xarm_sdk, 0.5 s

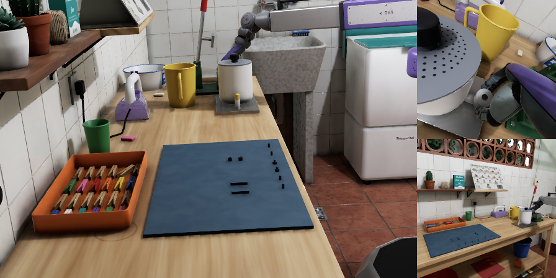R 435 -664 76, 0 31 -95, 80 -57 -18, 35, tips 14 22 122, 24 71 123, 6 72 122, -8 31 76, -18 31 68. Base. Camera 1528 1010 513, -47 -82 -32, -86 51 -6
arm.set_servo_cartesian([435.3, -664.3, 76.0, -169.1, -14.4, 52.0])
arm.set_gripper_position(316)
arm.move_thumb(14.0, 21.7, 121.9)
arm.move_index(24.3, 70.6, 122.8)
arm.move_middle(5.8, 72.2, 122.4)
arm.move_ring(-8.3, 30.6, 76.5)
arm.move_little(-18.0, 31.1, 67.9)
base.move(0.0, 0.0, 0.0)

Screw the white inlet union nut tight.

arm.set_servo_cartesian([436.5, -664.2, 77.2, -169.6, -15.1, 72.6])
arm.set_gripper_position(152)
arm.move_thumb(14.8, 31.8, 119.5)
arm.move_index(23.6, 66.1, 122.1)
arm.move_middle(5.8, 68.0, 121.6)
arm.move_ring(-8.3, 31.6, 77.5)
arm.move_little(-18.1, 32.1, 70.9)
base.move(0.1, 0.1, 0.0)
